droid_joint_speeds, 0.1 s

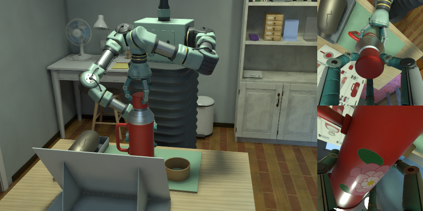R joints 63 11 -126 98 -21 -89 59, 515 93 125, 83 56 0, -56 83 -1, 107, tips 0 -82 144, 37 34 146, -40 34 148. L joints 85 18 -66 87 -155 146 174, 532 78 307, 0 0 -100, -97 24 0, 56, tips 0 34 145, 32 -19 146, -31 -19 146. Torso joints 441. Base. Camera 1710 600 778, -87 -33 -36, -35 94 -1

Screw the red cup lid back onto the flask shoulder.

[0.00, 0.00, 0.00, 0.00, 0.00, 0.00, 0.00, 0.35, 0.000, 0.000, 0.000, 0.000, 0.000, 0.000, 0.000, 0.000, 0.000, -0.05, 0.00, 0.01, 0.01, -0.04, -0.02, 0.00, 0.71, 0.000, 0.000, 0.000, 0.000, 0.000, 0.000, 0.000, 0.000, 0.000, 0.000, 0.000, 0.000, 0.00]
